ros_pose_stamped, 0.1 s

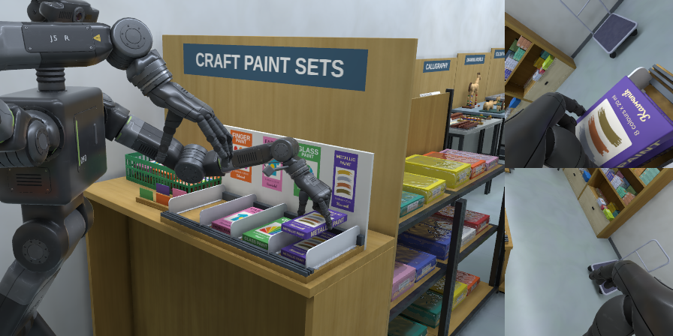R 384 -328 404, 0 0 -100, 100 0 0, 96, tips 15 -12 123, 21 106 124, 4 106 125, -13 107 122, -28 104 102. L 661 135 111, 11 12 -99, -76 65 0, 62, tips 15 7 125, 16 -95 126, 6 -45 62, -10 -43 55, -23 -42 51. Base. Camera 513 -1160 613, -3 96 -26, 100 3 2
right_pose: {position: {x: 0.3838, y: -0.3275, z: 0.4039}, orientation: {x: -0.707, y: -0.707, z: -0.001, w: 0.001}}
right_gripper: {position: 0.0960}
right_thumb: {thumb_x: 0.0150, thumb_y: -0.0120, thumb_z: 0.1231}
right_index: {index_x: 0.0211, index_y: 0.1057, index_z: 0.1242}
right_middle: {middle_x: 0.0040, middle_y: 0.1063, middle_z: 0.1253}
right_ring: {ring_x: -0.0125, ring_y: 0.1067, ring_z: 0.1216}
right_little: {little_x: -0.0281, little_y: 0.1044, little_z: 0.1022}
left_pose: {position: {x: 0.6606, y: 0.1350, z: 0.1112}, orientation: {x: -0.416, y: 0.906, z: 0.034, w: 0.077}}
left_gripper: {position: 0.0621}
left_thumb: {thumb_x: 0.0146, thumb_y: 0.0069, thumb_z: 0.1245}
left_index: {index_x: 0.0156, index_y: -0.0955, index_z: 0.1261}
left_middle: {middle_x: 0.0062, middle_y: -0.0449, middle_z: 0.0624}
left_ring: {ring_x: -0.0105, ring_y: -0.0434, ring_z: 0.0555}
left_little: {little_x: -0.0225, little_y: -0.0420, little_z: 0.0512}
base: {forward: 0.0000, left: 0.0000, turn_left: 0.000}

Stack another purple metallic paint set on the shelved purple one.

right_pose: {position: {x: 0.3837, y: -0.3277, z: 0.4039}, orientation: {x: -0.707, y: -0.707, z: -0.001, w: 0.001}}
left_pose: {position: {x: 0.6617, y: 0.1340, z: 0.1090}, orientation: {x: -0.416, y: 0.906, z: 0.034, w: 0.077}}
left_gripper: {position: 0.0467}
left_thumb: {thumb_x: 0.0146, thumb_y: -0.0074, thumb_z: 0.1276}
left_index: {index_x: 0.0159, index_y: -0.0794, index_z: 0.1277}
left_ring: {ring_x: -0.0106, ring_y: -0.0437, ring_z: 0.0552}
left_little: {little_x: -0.0222, little_y: -0.0419, little_z: 0.0513}
